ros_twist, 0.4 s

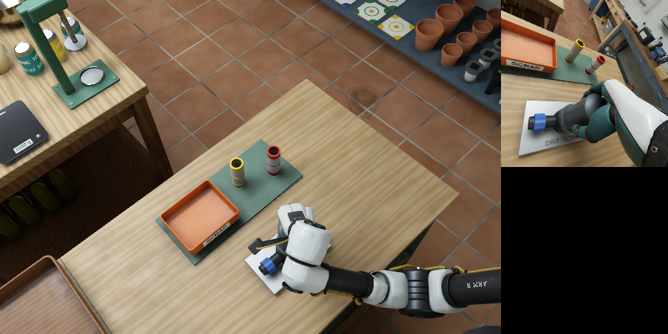R 449 -385 988, 0 0 -100, 19 -98 0, 46, tips 15 16 124, 22 77 125, 4 78 125, -12 72 122, -28 74 109. Base. Camera 472 69 2012, 6 -53 -84, -100 -3 -5

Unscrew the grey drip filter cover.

twist: {linear: {x: -0.004, y: -0.001, z: 0.000}, angular: {x: 0.00, y: 0.00, z: 1.50}}
gripper: {position: 0.031}
thumb: {thumb_x: 0.001, thumb_y: 0.004, thumb_z: -0.003}
index: {index_x: -0.001, index_y: -0.003, index_z: -0.001}
middle: {middle_x: 0.001, middle_y: -0.004, middle_z: -0.001}
ring: {ring_x: 0.000, ring_y: -0.004, ring_z: 0.000}
little: {little_x: 0.000, little_y: -0.002, little_z: 0.000}
cmd_vel: {linear: {x: 0.000, y: 0.000}, angular: {z: 0.000}}
